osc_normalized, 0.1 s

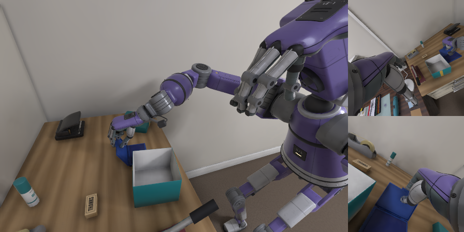R 733 -227 65, 31 -3 -95, 94 -10 32, 2, tips 15 33 125, 16 57 125, 6 44 74, -10 40 66. L 492 80 368, 0 0 -100, -100 0 0, 96, tips 15 12 123, 21 -106 124, 4 -106 125, -13 -107 122. Camera 730 244 465, -35 -78 -52, -93 36 8

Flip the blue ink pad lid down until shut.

[-0.006, 0.003, 0.005, 0.010, -0.016, -0.001, 1.00, 0.000, 0.022, -0.007, -0.001, -0.022, -0.008, 0.000, 0.000, 0.000, 0.000, 0.000, 0.000, 0.000, 0.000, 0.000, 0.000, 0.000, 0.000, -1.00, 0.000, 0.000, 0.000, 0.000, 0.000, 0.000, 0.000, 0.000, 0.000, 0.000, 0.000, 0.000]
